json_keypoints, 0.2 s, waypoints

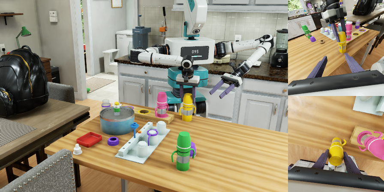R 404 -140 132, -21 15 -97, -59 -81 0, 59. L 403 47 156, 24 -81 -53, -96 -28 0, 75. Base. Camera 1865 -760 715, -92 22 -33, 23 97 0
{"right": {"points": [428.3, -158.0, 248.1, 427.0, -108.0, 132.0, 380.3, -172.2, 132.1]}, "left": {"points": [374.7, 144.1, 219.3, 357.8, 33.2, 155.4, 449.1, 59.8, 155.8]}, "base": [0.0, 0.0, 0.000]}

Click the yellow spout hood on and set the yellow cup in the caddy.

{"right": {"points": [428.6, -157.8, 244.1, 424.7, -111.3, 127.9, 382.7, -168.8, 128.1]}, "left": {"points": [375.8, 143.9, 219.3, 358.8, 33.1, 155.4, 450.0, 59.6, 155.8]}, "base": [0.1, -0.1, 0.000]}
